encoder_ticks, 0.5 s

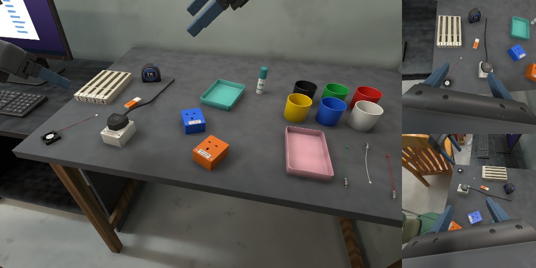R joints 149 26 -132 116 -1 32 -74, 612 87 310, 0 72 -69, 97 16 17, 76. L joints 11 147 -19 142 -67 10 18, 541 408 197, 63 -17 -76, -31 -95 -5, 88. Torso joints 466. Camera 140 13 432, 74 9 -67, 13 -99 0
3748,2346,543,3372,2042,2409,1203,76,2170,3720,1830,3659,1280,2160,2256,88,466

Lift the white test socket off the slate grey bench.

3784,2300,593,3363,1942,2461,1354,76,2024,3679,2023,3672,1069,2316,2622,88,466
